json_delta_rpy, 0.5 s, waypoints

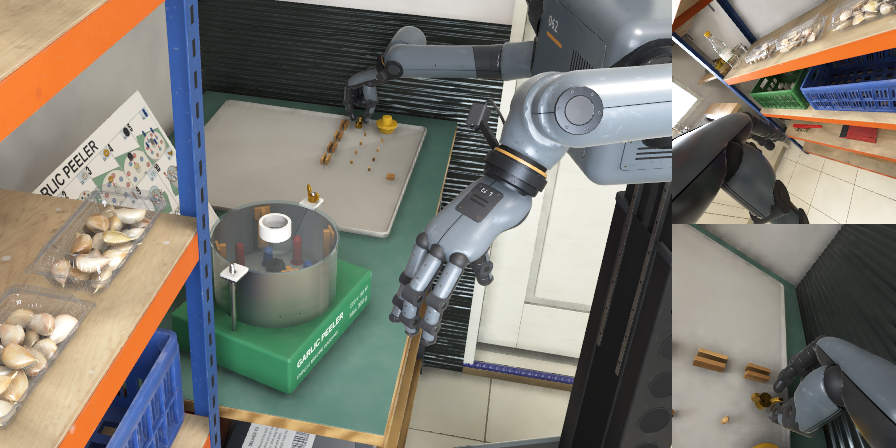R 276 -725 28, 0 0 -100, 69 -72 0, 4, tips 17 32 124, 25 61 125, 6 44 75, -13 40 67. L 427 431 384, -1 -1 -100, -87 -50 1, 96, tips 17 13 122, 29 -106 123, 6 -107 125, -18 -107 121. Base. Camera 690 1153 958, -16 -83 -54, -98 17 3

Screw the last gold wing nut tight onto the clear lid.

{"right": {"position": {"x": 0.0, "y": 0.2, "z": -0.3}, "rotation": {"roll": -0.1, "pitch": 0.0, "yaw": 0.0}, "grip": 0.00, "thumb": {"thumb_x": 0.0, "thumb_y": 7.0, "thumb_z": 0.0}, "index": {"index_x": -1.1, "index_y": -6.0, "index_z": 0.1}, "middle": {"middle_x": 0.0, "middle_y": 0.1, "middle_z": 0.3}, "ring": {"ring_x": 0.0, "ring_y": 0.0, "ring_z": 0.1}}, "left": {"position": {"x": 0.0, "y": 0.2, "z": -0.1}, "rotation": {"roll": 0.0, "pitch": 0.0, "yaw": -0.1}}, "base": {"forward": -0.1, "left": 0.0, "turn_left": 0.0}}
